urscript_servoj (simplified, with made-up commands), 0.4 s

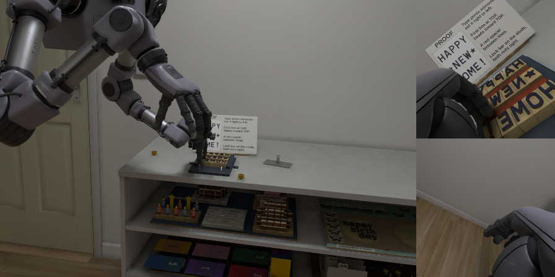R joints 12 36 131 -147 99 -157, 430 -247 345, 0 0 -100, 100 0 0, 96, tips 15 -12 123, 26 105 124, 5 106 125, -16 106 122, -40 102 103. L joints -33 7 99 -41 -85 119, 146 446 42, -5 21 -98, 25 -95 -21, 36, tips 14 -22 124, 23 -73 126, 5 -72 126, -12 -43 56, -28 -40 51. Torso joints 783. Base. Camera 845 -1007 558, -41 88 -26, 90 43 4
right: servoj([0.2083, 0.6308, 2.2874, -2.5699, 1.7291, -2.7380])
right: rq_move(0)
right: set_thumb([0.015, -0.012, 0.123])
right: set_index([0.026, 0.105, 0.124])
right: set_middle([0.005, 0.106, 0.125])
right: set_ring([-0.016, 0.106, 0.122])
right: set_little([-0.040, 0.102, 0.103])
left: servoj([-0.5806, 0.1178, 1.7278, -0.7138, -1.4875, 2.0691])
left: rq_move(160)
left: set_thumb([0.014, -0.022, 0.124])
left: set_index([0.023, -0.073, 0.126])
left: set_middle([0.005, -0.072, 0.126])
left: set_ring([-0.012, -0.043, 0.056])
left: set_little([-0.028, -0.040, 0.051])
set_torso([0.783])
set_base([0.000, 0.000, 0.0000])

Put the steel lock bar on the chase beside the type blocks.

right: servoj([0.2090, 0.6286, 2.2872, -2.5713, 1.7299, -2.7390])
left: servoj([-0.5425, 0.2121, 1.7922, -0.6015, -1.5422, 1.9982])
left: rq_move(168)
left: set_thumb([0.015, -0.024, 0.124])
left: set_index([0.023, -0.071, 0.125])
left: set_middle([0.005, -0.070, 0.125])
left: set_ring([-0.012, -0.040, 0.066])
left: set_little([-0.027, -0.037, 0.060])
